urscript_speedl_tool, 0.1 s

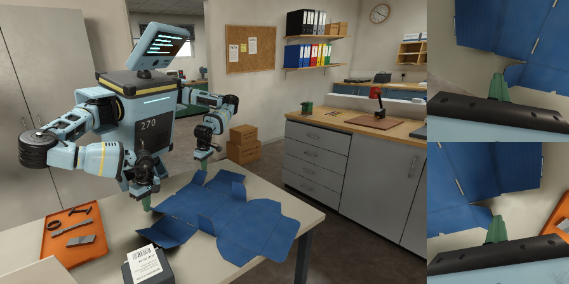R -292 544 736, -9 100 2, -56 -4 -83, 0. L -75 544 1051, -4 100 7, -56 3 -83, 0. Base. Camera 607, -2 35 94, 100 5 0

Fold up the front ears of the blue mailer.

speedl(in_tool([0.002, 0.082, 0.057, 0.14, -0.01, -0.03]), a=5) # right
rq_move(255) # right
speedl(in_tool([0.002, -0.080, 0.053, -0.11, -0.02, 0.00]), a=5) # left
rq_move(255) # left
set_base([0.000, 0.000, 0.00])
